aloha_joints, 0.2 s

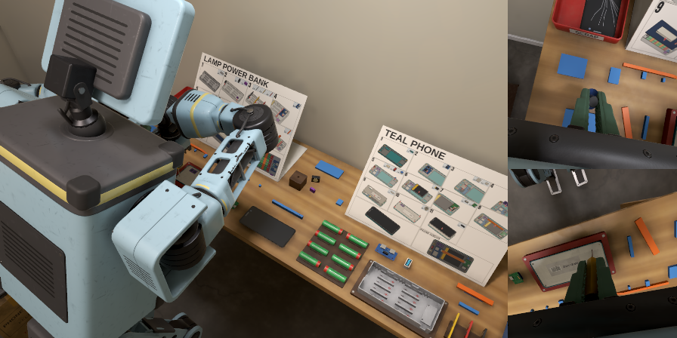R joints 112 -4 -105 94 90 -74 -78, 364 102 104, 0 1 -100, 7 100 1, 13. L joints 58 69 -55 130 46 -75 59, 434 318 86, 43 0 -90, 0 -100 0, 10. Torso joints 454. Base. Camera -218 -632 1075, 54 40 -75, 59 -81 -1
[1.019, 1.211, -0.961, 2.270, 0.802, -1.308, 1.024, 0.09, 1.956, -0.076, -1.828, 1.642, 1.578, -1.300, -1.360, 0.12, 0.454, 0.000, 0.000, 0.000]

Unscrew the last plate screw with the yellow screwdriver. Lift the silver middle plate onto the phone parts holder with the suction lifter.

[1.016, 1.209, -0.964, 2.267, 0.800, -1.307, 1.024, 0.00, 1.959, -0.033, -1.835, 1.689, 1.573, -1.297, -0.859, 0.00, 0.455, 0.000, 0.000, 0.000]
